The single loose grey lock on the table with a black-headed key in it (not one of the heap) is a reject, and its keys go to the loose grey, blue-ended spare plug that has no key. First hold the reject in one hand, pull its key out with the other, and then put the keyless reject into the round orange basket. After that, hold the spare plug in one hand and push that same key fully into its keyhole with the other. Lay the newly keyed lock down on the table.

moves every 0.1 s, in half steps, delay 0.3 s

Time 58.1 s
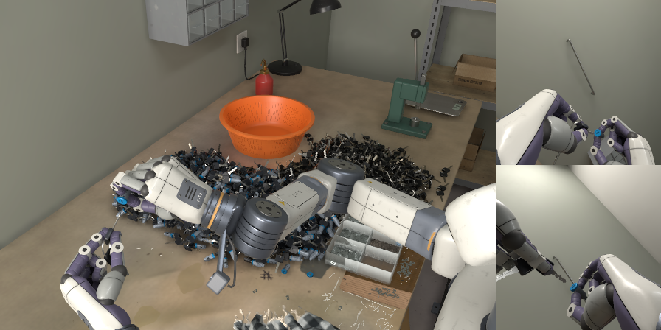C533 R452610405412522541463412468001t520534606i519556607m506545563r490543556l478542551e547645461 L451618387515465592597522492000t516462624i516447625m506455563r490457556l478458550e487699285

hold
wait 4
Lt505474488
hold
hold
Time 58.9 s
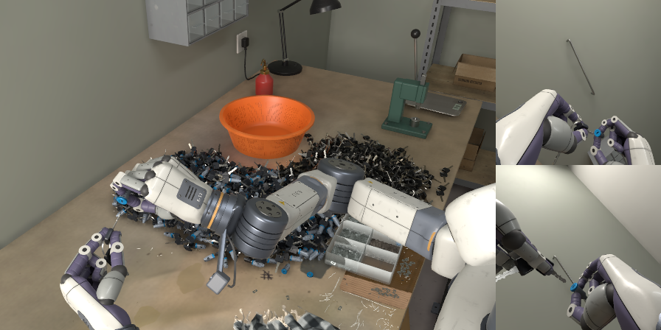C533 R452610405412522541463412468001t520534606i519556607m506545563r490543556l478542551e547645461 L451618387515465592597522492000t516462624i516447625m506455563r490457556l478458550e487699285

Rt500515492
hold
hold
hold
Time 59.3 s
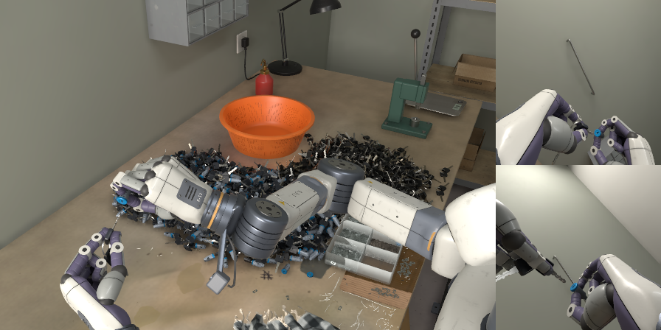C533 R452610405412522541463412468001t520534606i519556607m506545563r490543556l478542551e547645461 L451618387515465592597522492000t515462624i516447625m506455563r490457556l478458550e487699285

hold
hold
B500496501
B500489503
